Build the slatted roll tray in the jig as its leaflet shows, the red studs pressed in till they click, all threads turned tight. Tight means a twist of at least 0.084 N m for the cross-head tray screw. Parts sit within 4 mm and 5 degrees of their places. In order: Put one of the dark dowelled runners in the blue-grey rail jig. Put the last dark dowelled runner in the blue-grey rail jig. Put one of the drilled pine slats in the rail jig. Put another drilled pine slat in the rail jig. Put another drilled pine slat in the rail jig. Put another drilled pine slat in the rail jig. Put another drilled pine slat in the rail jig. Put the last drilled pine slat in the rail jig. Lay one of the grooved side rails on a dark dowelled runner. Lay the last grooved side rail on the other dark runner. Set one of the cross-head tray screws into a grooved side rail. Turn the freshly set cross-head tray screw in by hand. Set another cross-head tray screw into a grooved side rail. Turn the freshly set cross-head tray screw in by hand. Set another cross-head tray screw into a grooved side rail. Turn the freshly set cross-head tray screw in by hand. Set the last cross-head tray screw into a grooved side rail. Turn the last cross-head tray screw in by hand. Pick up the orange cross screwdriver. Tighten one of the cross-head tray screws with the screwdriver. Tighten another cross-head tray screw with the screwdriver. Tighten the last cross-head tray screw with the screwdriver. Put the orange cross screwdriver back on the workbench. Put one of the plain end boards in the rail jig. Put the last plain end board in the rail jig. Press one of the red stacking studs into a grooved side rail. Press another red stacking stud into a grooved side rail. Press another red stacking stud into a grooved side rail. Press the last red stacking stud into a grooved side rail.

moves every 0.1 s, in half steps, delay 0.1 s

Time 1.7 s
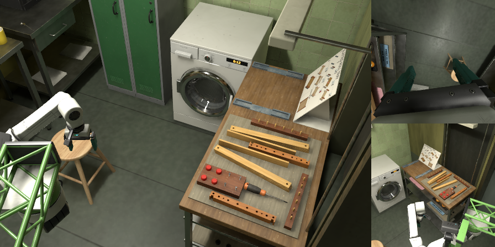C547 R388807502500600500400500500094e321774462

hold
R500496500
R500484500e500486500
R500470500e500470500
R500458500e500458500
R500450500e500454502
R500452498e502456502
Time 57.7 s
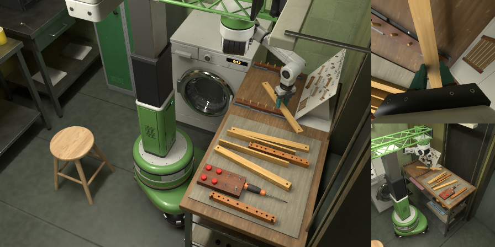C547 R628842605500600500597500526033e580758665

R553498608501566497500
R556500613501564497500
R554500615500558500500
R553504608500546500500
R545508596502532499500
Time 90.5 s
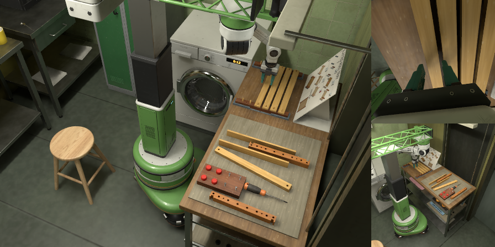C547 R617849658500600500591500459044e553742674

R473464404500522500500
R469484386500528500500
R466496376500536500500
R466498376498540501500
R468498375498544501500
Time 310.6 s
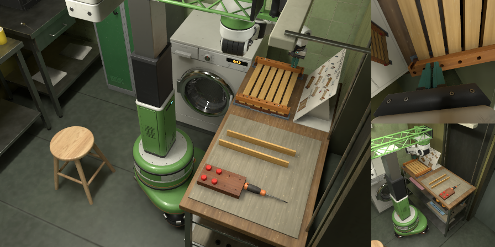C547 R662845690499600500415500553008e590759661

R504500502501606497500
R505500501501606497500
R505500501501606497500
R505500501501604497500e503494501
R505500501501604497500
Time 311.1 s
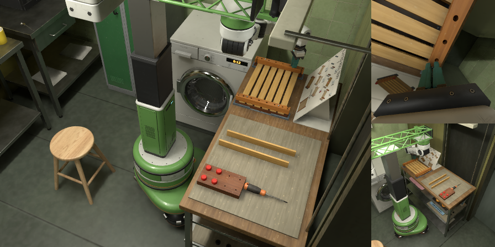C547 R662845690499600499495501600008e590759661

R507500503501606497500
R507500500501606497500
R507500500501606497500
R507500500501606497500e503494501
R505500501501606497500
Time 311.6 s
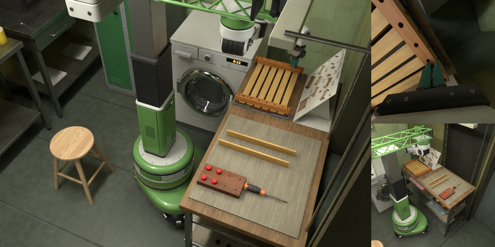C547 R662845690499600500579501561008e591758661

R505500501501606497500
R505500501499606498500
R505500501499606498500
R504500500501606497500e504496502
R504500500501606497500
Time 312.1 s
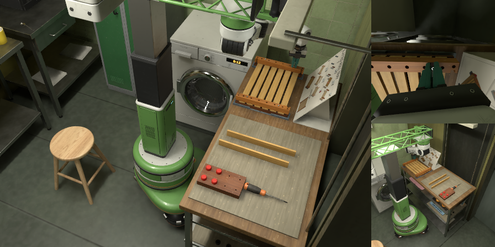C547 R662845691499600499595501470008e591758660

R503500498501598497507
R502500499499562498500
R500500500500524500500
R500500500
hold
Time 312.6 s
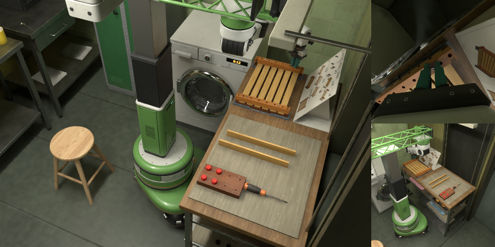C547 R663845691500600500564500423015e592758660

hold
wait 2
R498484497500500500535
R497472488
R489472453499504498500e454480525
R478482416498506497500e436488529
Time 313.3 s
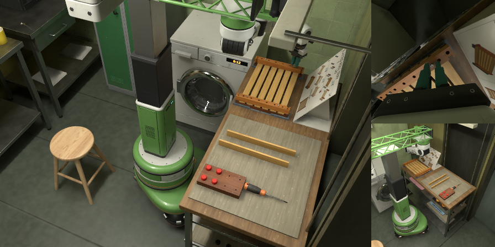C547 R662841689500600500564500423015e590756662

R469488388497506495500e432496526
R467494378497508495500e439502518
R467498373496512493500e449506512
R467500371494514490500e453512507
R467500371495516487500e460516503
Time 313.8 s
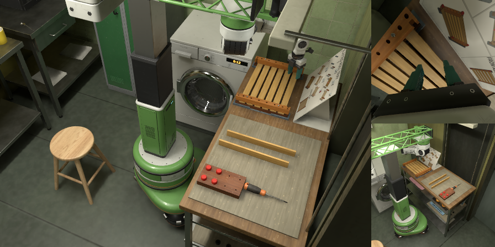C547 R654839659506600498557495418050e574755668

R467500371495520487500e463518501
R467500373495520487500e470520497
R465498374495520484500e475518496
R463498375495520484500e480522493
R461500375497522483500e487528489
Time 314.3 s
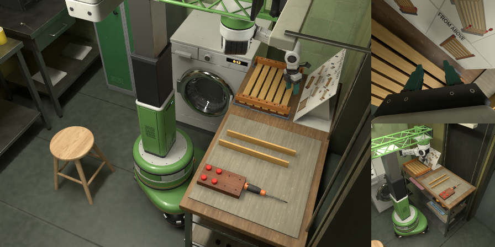C547 R645839625518598492541485410050e565759668

R462498376497522483500e492532486
R462498376497522483500e499536482
R460498377499522482500e504542479
R457498377500522481500e507548473
R455498378500522481500e509552469
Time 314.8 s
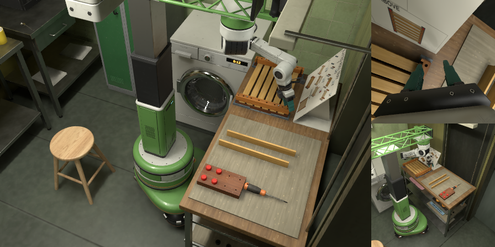C547 R635839593532594486519479404050e563768664

R454498379499522479500e513554462
R452498380501522478500e516560456
R450496381504522479500e518566448
R448496382504520479500e521570437
R448498382502518480500e521570429
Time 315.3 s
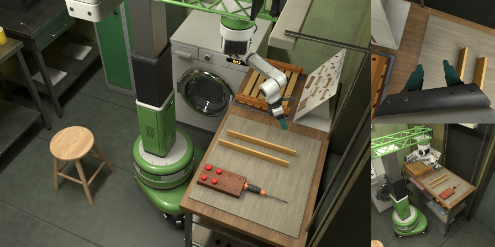C547 R622838561545587479495479402050e567784653

R447498383502518480500e521568422
R445496384505518481500e521566413
R442496383505518481500e517564404
R441498384505516481500e510562396
R440498387507516480500e501558392
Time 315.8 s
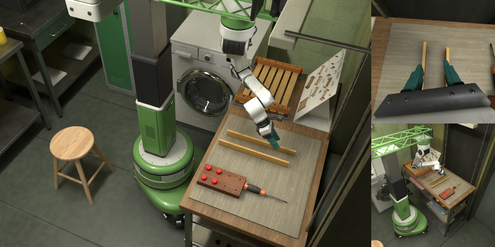C547 R608838530556578474476485404050e572801632

R440496387507514480500
R440496387506514483500e499542384
R437498386504512484500e504532381
R435500387504510486500e497524381
R435504390503508489500e477518386
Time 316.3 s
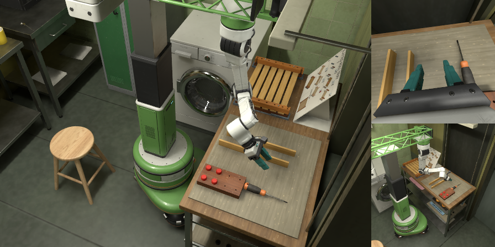C547 R591837500565569470463495407050e572814601

R442520402504506491500e462514404
R453534416502506492500e453510428
R472540449e469504463
R491536480
R502522496
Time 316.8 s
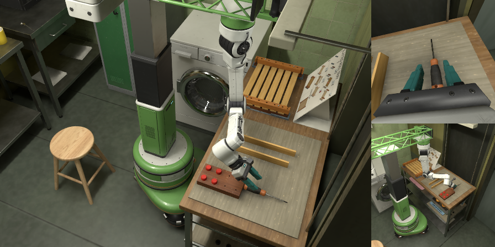C547 R579844479569566469459500409050e563817579

R502508499
hold
hold
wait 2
R501512502
R501524502
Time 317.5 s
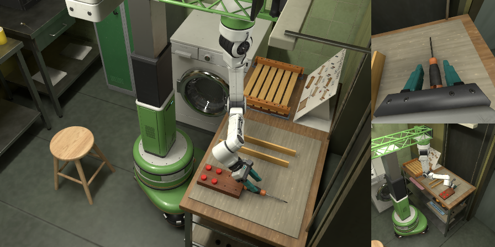C547 R579846479568566468458500409050e563817579

R498538501
R498544501
R500534500
R500518500
R500506500
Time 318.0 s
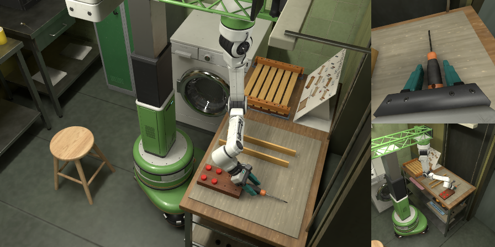C547 R579855479569566469458500409050e564817579

hold
hold
R500500500500500500460
R500500500500500500460
R500500500500500500460
hold
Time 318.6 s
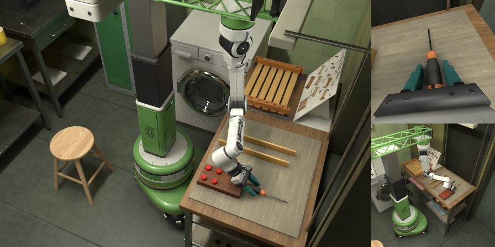C547 R579856479568566469458500409047e564817579

R500498500500500500460
R498498501500500500465
hold
hold
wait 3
R500484500
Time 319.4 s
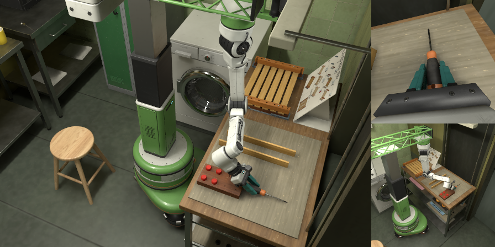C547 R579856479568566469458500409034e564817580

R501464502
R503436512498498501500
R505418520493494504500e511500510
R502430511479482512500
R499454498464468521500
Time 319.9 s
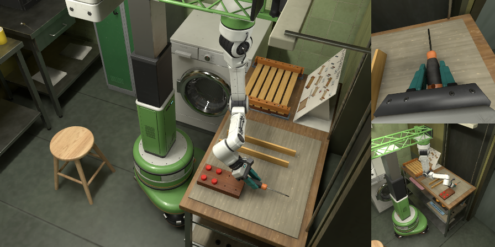C547 R580844481568566468460497408034e566817581

R497466488454460525500
R500468484455458527500
R504466484456458528500
R509464488456458528500
R517460493455458527500
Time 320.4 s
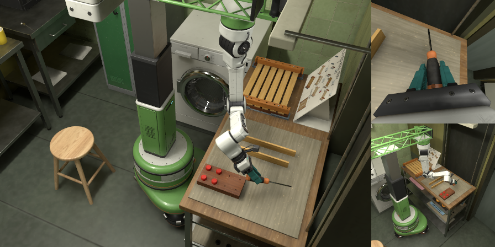C547 R580834479564569466498457410034e562818579

R521460497458458527500
R527458503459458529500
R532456507459458529500
R536456509459458529500
R540458513462456530500
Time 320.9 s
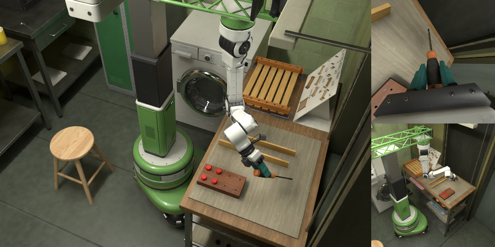C547 R586823479559572462543433440034e560818577

R544458516463456531500
R546458519463456531500
R550460526465454530500
R552464529465454530500
R555466535465454530500
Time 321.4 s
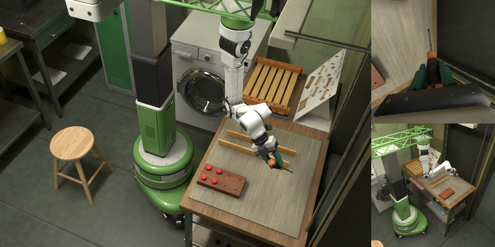C547 R598812483554574460578438489034e559818576

R558470540466454532500
R559472544467454531500
R559476549467454531500
R559482556468452533500
R560486562470452532500
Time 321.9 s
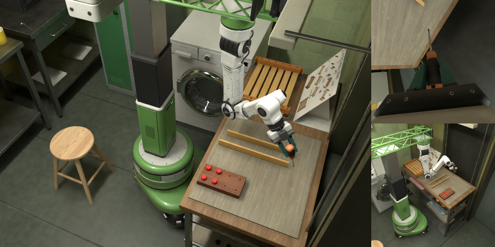C547 R613805494549577458586467540034e558818574

R559490579473456530500
R556496599478462525500e532500558
R549498615486478515500e541496601
R543500628e539486633
R538500631e524478642
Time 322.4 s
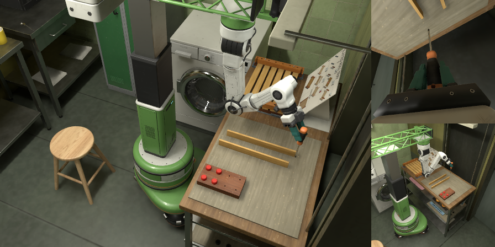C547 R628803516545579457570499571034e564817585

R532500625e501472627
R531500626e482470611
R530500629e469470597
R527500628e459470585
R522498627e452468572
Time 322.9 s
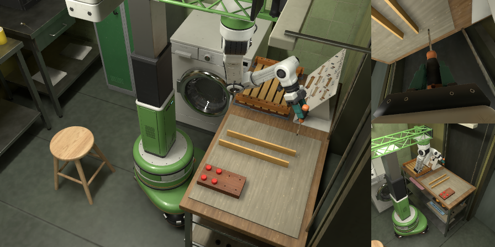C547 R637803550544579457570500572034e564810618

R506500627e438468565
R488500628e423468555
R468500626e410468544
R455500620e403468532
R447502611e405470519
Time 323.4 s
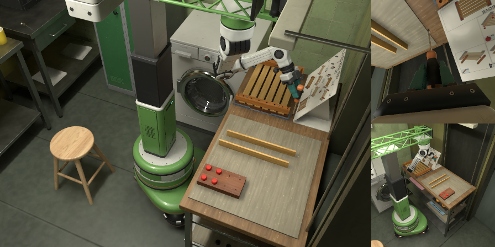C547 R636802584545578457570500572034e545802634

R448502596e415472509
R460510566
R478516537
R492512514
hold
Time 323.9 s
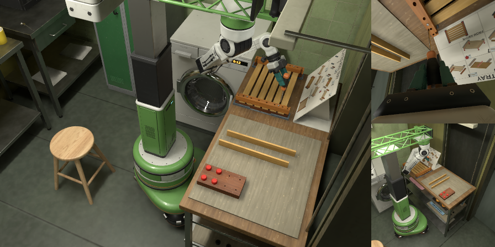C547 R625804605545578457570500572034e526796635

hold
hold
R499506498
R499512498
R499512498
R498510501
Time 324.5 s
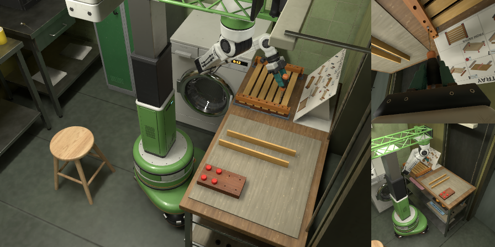C547 R625806605544579457570500572034e525797635

R498508501
R500508500500502500500
R500506500500516500500
R500504500501530502500
R499506498501538502500
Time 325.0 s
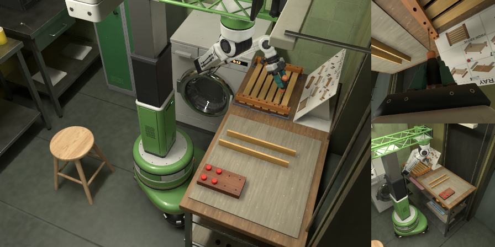C547 R625808605543578455573500568034e524796635

R499506498501540502500
R499506498501540502500
R499506498501540502500
R499506498501542502500
R499506498501542502500
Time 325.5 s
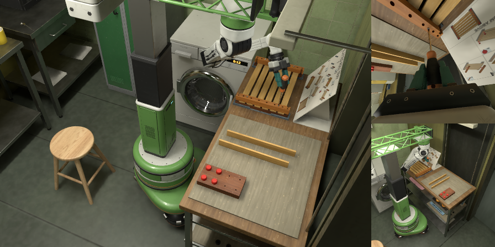C547 R624808605524579443592500539034e533791645

R499506498501540502500
R499506498502540499500
R499506498503540501500
R499504498501540502500
R497504499500540500500e545458536
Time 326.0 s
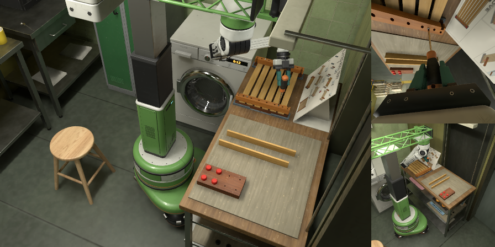C547 R624808605502579438600500503034e545786652

R497504499500538500500
R498504501503526501500e529470522
hold
hold
hold
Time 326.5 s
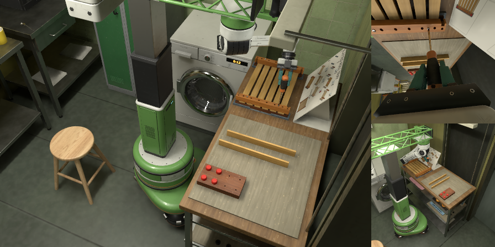C547 R624808605487579440598499478034e553778658

R499504498501516502500
R499504498501530502500e537470520
R497504499501536502500e545454529
R497504499502536499500
R497504499503536501500e548460518
